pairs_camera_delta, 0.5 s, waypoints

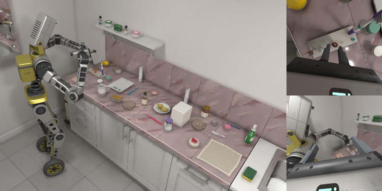R -488 -350 1832, -40 -49 77, 91 -27 30, 110. L -510 -305 2504, 32 69 65, 31 57 -76, 25. Base. Camera 1325, 8 -82 -57

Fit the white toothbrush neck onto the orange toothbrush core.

R: position x=+0 y=+0 z=+0 | L: position x=-18 y=-19 z=+7 rotation rx=-2.2 ry=+4.5 rz=+17.8 | base forward=+0 left=+0 turn_left=+0.0
